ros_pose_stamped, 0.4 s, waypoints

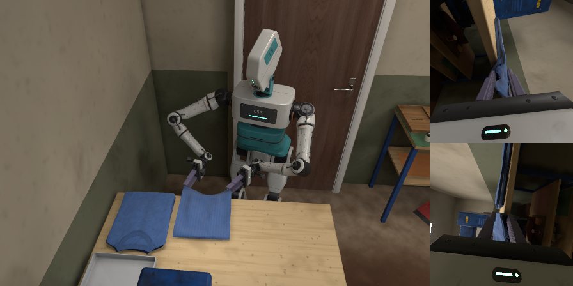R 512 -292 9, 100 -5 0, 0 0 -100, 34. L 456 -62 9, 93 -37 0, 0 0 100, 35. Base. Camera 1670 354 1387, -72 -29 -63, -35 93 -3
right_pose: {position: {x: 0.5120, y: -0.2917, z: 0.0093}, orientation: {x: -0.487, y: 0.512, z: -0.513, w: 0.487}}
right_gripper: {position: 0.0343}
left_pose: {position: {x: 0.4559, y: -0.0618, z: 0.0092}, orientation: {x: 0.585, y: 0.399, z: 0.395, w: 0.585}}
left_gripper: {position: 0.0345}
base: {forward: 0.0000, left: 0.0000, turn_left: 0.000}

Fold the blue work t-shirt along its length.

right_pose: {position: {x: 0.5155, y: -0.2900, z: 0.0109}, orientation: {x: -0.487, y: 0.512, z: -0.513, w: 0.487}}
left_pose: {position: {x: 0.4580, y: -0.0611, z: 0.0092}, orientation: {x: 0.585, y: 0.398, z: 0.396, w: 0.586}}
left_gripper: {position: 0.0415}
base: {forward: 0.0001, left: 0.0000, turn_left: 0.000}
